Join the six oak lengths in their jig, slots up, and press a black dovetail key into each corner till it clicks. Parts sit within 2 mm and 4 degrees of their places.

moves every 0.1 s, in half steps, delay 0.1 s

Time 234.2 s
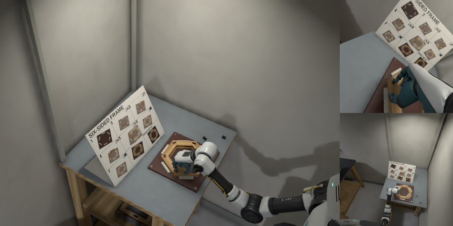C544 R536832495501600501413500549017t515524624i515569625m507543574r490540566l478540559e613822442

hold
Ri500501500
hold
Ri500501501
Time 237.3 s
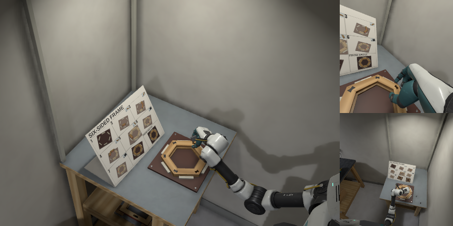C544 R551814526468593519495479598018t515524624i515570626m507543574r490540566l479540559e619822453

R530504545496540511500
R529504547496540511500
R530506545496540509500
R530508545496540509500
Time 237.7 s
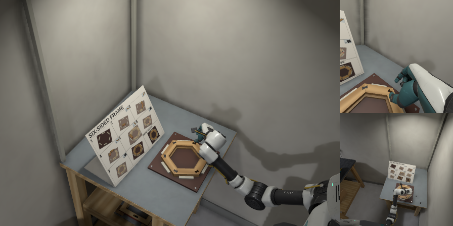C544 R557816537466590526526482595018t515524624i515570626m507543574r490540566l479540559e620820457

R530512543496538509500
R530514543496540509500
R529518540494540509500
R529518538494540509500
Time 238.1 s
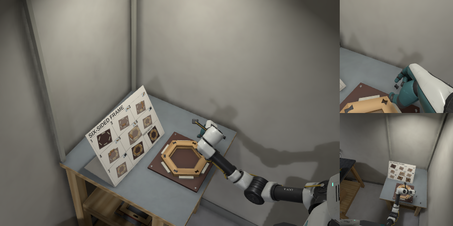C544 R563819546468589532551487585018t515524624i515570626m507543574r490540566l479540559e619816462

R530520534494538509500
R529522530496538509500
R529534528496538509500
R528546524496538509500
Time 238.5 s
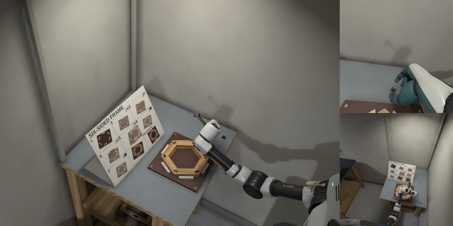C544 R568823554472589537572494569018t515524624i515570626m507543574r490540566l479540559e618812466

R522554514495528507500
R511548506497514504500
R504530499
R503510496
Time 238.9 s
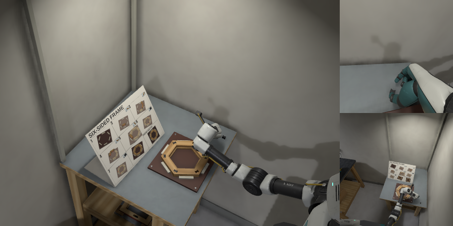C544 R572832558475588539584500555018t515524624i515570626m507543574r490540566l479540559e617809468

hold
hold
hold
R500508500500498500500
